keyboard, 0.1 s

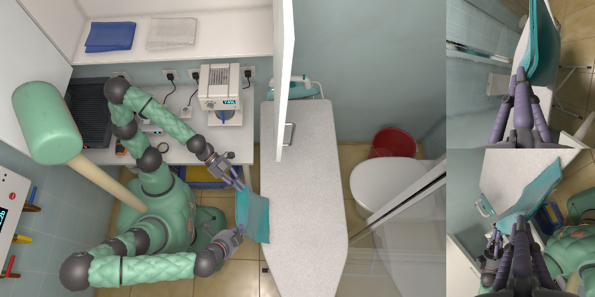R -77 1141 221, 41 73 54, -4 61 -79, 9. L -74 1151 384, 66 44 -61, -75 45 -48, 10. Camera 2297, -11 89 43, 99 12 0

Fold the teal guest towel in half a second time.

R> a2 f14 q1 x8 L> a3 f14 x10
